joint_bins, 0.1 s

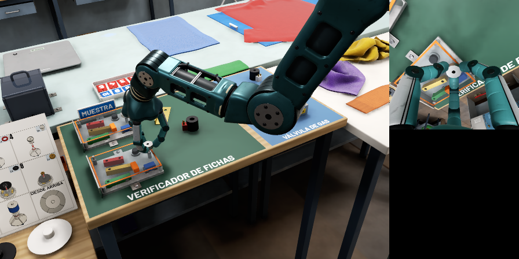R joints 3 17 85 -11 -64 -162, 546 -40 936, 1 2 -100, -94 33 0, 21, tips 0 -20 152, 16 9 152, -16 9 152. Torso joints 825. Base. Camera 95 530 1479, 39 -72 -58, -90 -44 -6

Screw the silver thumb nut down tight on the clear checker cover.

128 128 127 128 130 128 11 128 128 128 128 128 128 128 128 128 128 128 128 128
